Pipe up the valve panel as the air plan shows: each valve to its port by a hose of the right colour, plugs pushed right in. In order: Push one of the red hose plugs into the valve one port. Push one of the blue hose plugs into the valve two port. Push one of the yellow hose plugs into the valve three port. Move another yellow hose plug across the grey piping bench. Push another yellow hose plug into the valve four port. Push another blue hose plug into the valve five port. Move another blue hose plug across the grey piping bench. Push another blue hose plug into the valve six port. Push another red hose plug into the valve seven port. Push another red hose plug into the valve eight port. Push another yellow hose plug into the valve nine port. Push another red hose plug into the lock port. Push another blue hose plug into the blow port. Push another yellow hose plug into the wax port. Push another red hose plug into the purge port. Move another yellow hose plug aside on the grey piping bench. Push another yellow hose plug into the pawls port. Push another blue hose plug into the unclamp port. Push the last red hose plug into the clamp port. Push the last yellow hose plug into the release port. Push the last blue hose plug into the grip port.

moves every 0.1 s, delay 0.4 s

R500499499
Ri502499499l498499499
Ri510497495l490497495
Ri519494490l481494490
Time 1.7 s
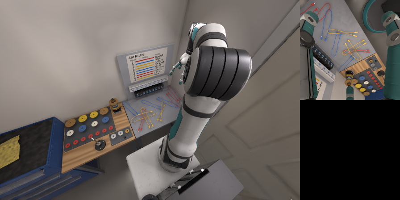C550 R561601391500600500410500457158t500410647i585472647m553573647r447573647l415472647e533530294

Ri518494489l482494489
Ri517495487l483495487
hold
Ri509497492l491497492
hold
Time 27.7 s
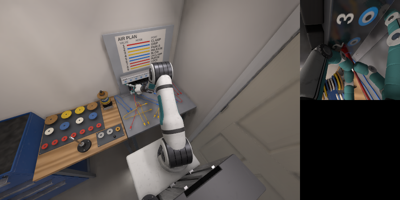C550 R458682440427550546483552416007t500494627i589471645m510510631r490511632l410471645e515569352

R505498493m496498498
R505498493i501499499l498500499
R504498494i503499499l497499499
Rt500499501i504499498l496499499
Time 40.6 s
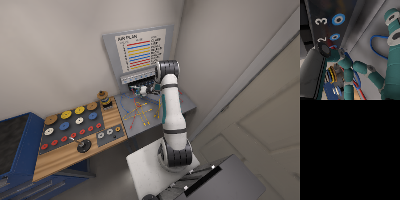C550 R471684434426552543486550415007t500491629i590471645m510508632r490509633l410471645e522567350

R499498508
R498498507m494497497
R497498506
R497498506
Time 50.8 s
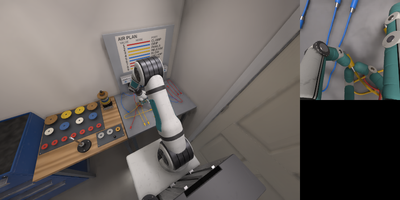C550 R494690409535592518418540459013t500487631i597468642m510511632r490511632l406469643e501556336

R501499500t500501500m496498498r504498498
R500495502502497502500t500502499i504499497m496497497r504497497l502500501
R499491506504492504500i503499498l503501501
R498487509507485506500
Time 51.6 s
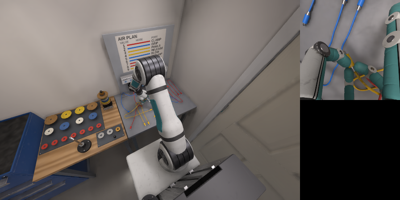C550 R493687412528592528422538451011t500489629i597468642m510511632r490511633l409471644e504552333

R497491513511474513500
R497495514511475513500t500501500
R496498516512476513500t500501500
R496501517513476513500
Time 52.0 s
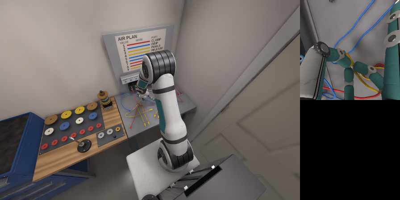C550 R490681419498588547438536430010t500489629i598468641m510510632r490510632l410471645e512546328

R496505518513477514500t500501500r505497497
R495508518512478514500m495497497
R495509519512479513500t500501500
R494507519510484511500
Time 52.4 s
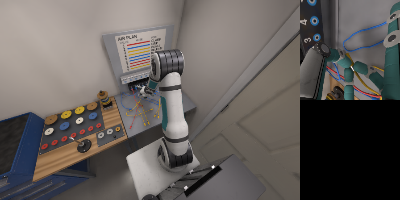C550 R486680426462575555460541418009t500490629i598468641m510510632r490510632l411471645e519549334

R494504518507489508500t500501500
R495501513504494504500
R497500508t500501500
R498499504
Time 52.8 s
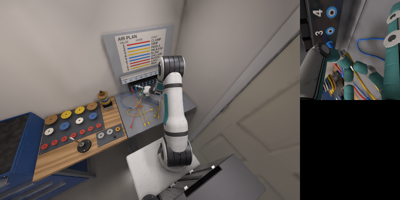C550 R482683434434556550478549416008t500491629i598468641m510509632r490509633l411471645e526562347

hold
hold
hold
R499499503501499501500
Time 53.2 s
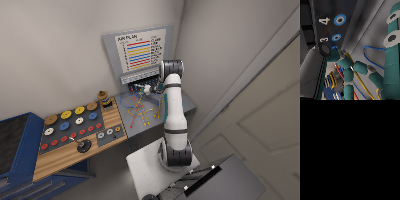C550 R481683438430552549480552417008t500491629i598468641m510510632r490510633l411471645e527566350

R498499507501498501500
R497499509501498502500
R497499509501498502500
R498499508501499501500
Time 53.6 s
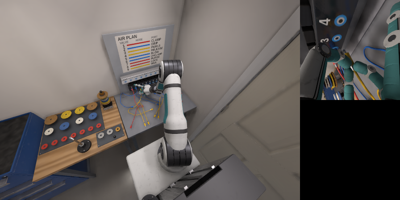C550 R480683439429551549481552417008t500491629i598468641m510510632r490510633l411471645e526567351

R497499506
R497498505m495497497
R498498505
R499498504
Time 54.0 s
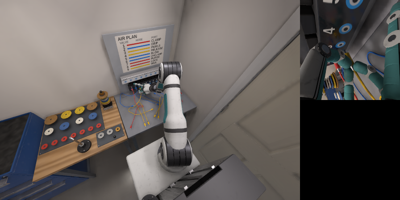C550 R479683443427549547482553417008t500491629i598468641m510510632r490510633l411471645e527570353

R501497503t500501500
R502496503r505497496
R502495504t500501500
hold
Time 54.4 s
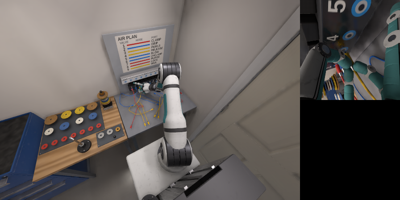C550 R478683446427549547482553417008t500491629i598468641m510509633r490510633l411471645e526571353

hold
Rr505496497
hold
hold
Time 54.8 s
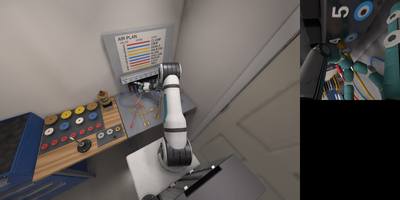C550 R479682447427549547482552417008t500492629i598468641m510509633r490510633l411471645e526571354

hold
Rt500501500
hold
Rm494496496r506496496
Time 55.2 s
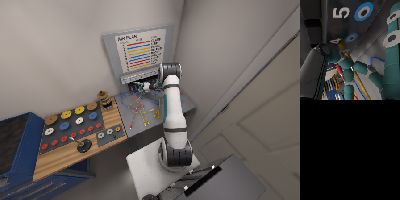C550 R479682447427549547482552417008t500492629i598468641m510509633r490510633l411471645e526571354

Rt500503497m493494494r507493494
R500498502t500504497
R499498503r508493494
R498498505
R498498507t500501500m492494494
R497498509
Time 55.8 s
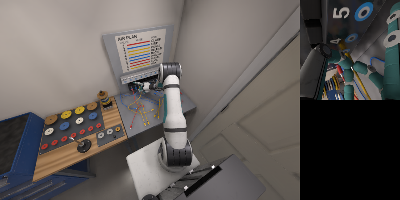C550 R479682447427549547482552417007t500493629i598468641m510510633r490510633l411471645e526571354

R497498508
R497497509r508493494
hold
R497497509
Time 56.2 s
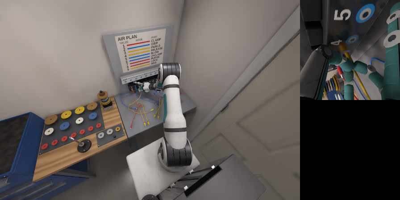C550 R478682448427549547482552417004t500496627i598468641m510508632r490509633l411471645e526573354

hold
hold
R499498504t500499501m493494495
R501498500t500498502m494495496r507494495
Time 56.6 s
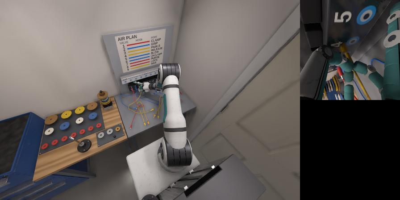C550 R478682449427550547482552417005t500496626i598468641m510509632r490510633l411471645e526573355

R502498498t500497502m494496497r506496496
R503498497t500497503r506497497
R504498495m495498497
R504498493m495498497
R504498492l499500499
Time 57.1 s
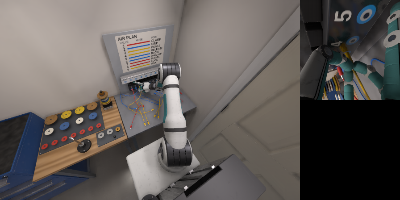C550 R478682447427549547482553417004t500495627i598468641m510508632r490509633l411471645e526572354

R504498493i503499498m495499498r505499498l497499499
Rt500500501i504499497r504499498l496499498
Rl496499498
Rr504499498l497499498
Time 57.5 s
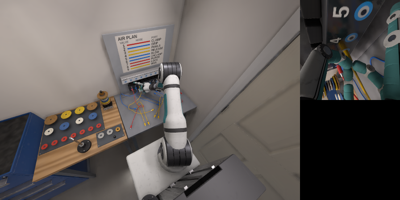C550 R479682445427549548482553417004t500493630i598468641m509507632r492507633l411471645e527571353

Ri504499497m496499498
Rl498499499
hold
Rl498500499
